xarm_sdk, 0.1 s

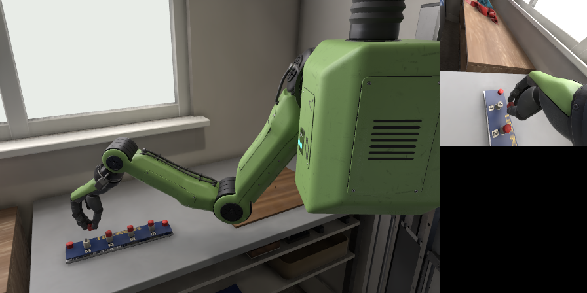R 603 -230 73, 0 0 -100, 97 -23 0, 7, tips 15 37 124, 23 59 126, 7 57 125, -10 43 56. Base. Camera 238 464 538, 4 -94 -34, -100 -4 -1
arm.set_servo_cartesian([602.9, -230.4, 73.0, -179.9, 0.2, 76.5])
arm.set_gripper_position(58)
arm.move_thumb(15.4, 36.7, 124.0)
arm.move_index(23.4, 59.3, 125.6)
arm.move_middle(6.6, 57.1, 124.6)
arm.move_ring(-9.8, 42.6, 55.6)
base.move(0.0, 0.0, 0.0)

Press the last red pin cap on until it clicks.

arm.set_servo_cartesian([604.9, -228.7, 73.4, -179.9, 0.2, 77.0])
arm.set_gripper_position(0)
arm.move_thumb(18.5, 60.0, 114.6)
arm.move_index(20.8, 45.0, 120.3)
arm.move_middle(5.8, 46.3, 119.4)
arm.move_ring(-9.8, 42.2, 55.7)
